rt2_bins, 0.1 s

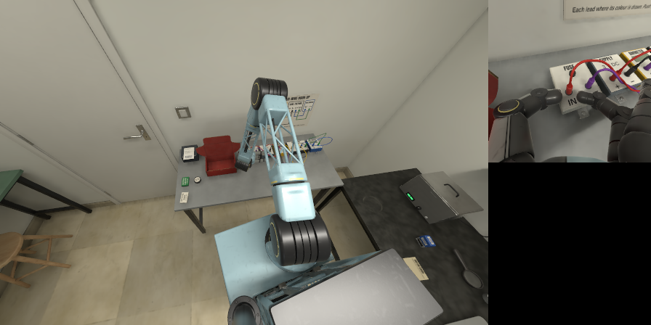R 750 -134 62, 68 -45 -59, -53 -85 4, 23, tips 0 -24 158, 30 124 157, 0 22 160, -30 124 158. Camera 10 179 1025, 56 -20 -80, -34 -94 0

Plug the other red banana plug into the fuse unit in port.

0 121 134 136 128 128 128 217 128 128 128 128 128 128 128 128 128 128 128 128
